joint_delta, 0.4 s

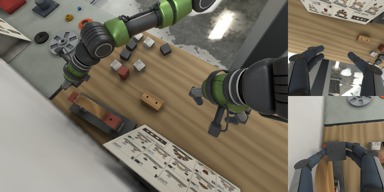R joints 17 23 75 -8 -43 146, 697 -487 216, 17 -55 -82, -98 -14 -11, 38, tips 0 -27 144, 12 28 146, -12 28 146. L joints -22 24 100 36 -102 141, 530 -33 321, -12 -1 -99, 20 -98 -1, 60, tips 0 39 145, 12 -38 146, -12 -38 147. Torso joints 815. Base. Camera 722 -28 739, -23 -36 -91, -66 74 -13

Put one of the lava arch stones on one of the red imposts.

R506649226531560473486t500521493i500482495m500482495 L500499503500499501499t500500500i500500500m500500500 B500500500
